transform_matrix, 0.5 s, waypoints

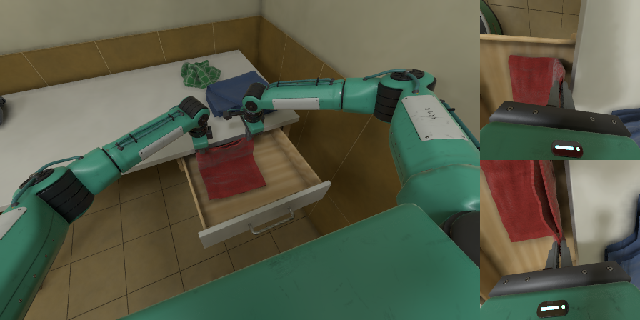R 677 -265 823, 17 1 -98, 98 5 17, 4. L 671 -72 825, 18 -1 -98, 98 -7 18, 5. Base. Head -20 52. Camera 128 -28 1427, 58 -21 -79, -34 -94 0
right matrix: -0.051 0.983 0.174 0.677 0.999 0.049 0.014 -0.265 0.005 0.175 -0.985 0.823; gripper: 0.004
left matrix: 0.073 0.982 0.175 0.671 0.997 -0.072 -0.012 -0.072 0.001 0.176 -0.984 0.825; gripper: 0.005
base: 0.000 0.000 0.000
head: -0.350 0.899

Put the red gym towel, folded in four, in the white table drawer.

right matrix: -0.050 0.942 0.333 0.571 0.999 0.044 0.023 -0.267 0.007 0.334 -0.943 0.747
left matrix: 0.075 0.937 0.341 0.572 0.997 -0.072 -0.023 -0.074 0.003 0.342 -0.940 0.748
head: -0.348 0.899
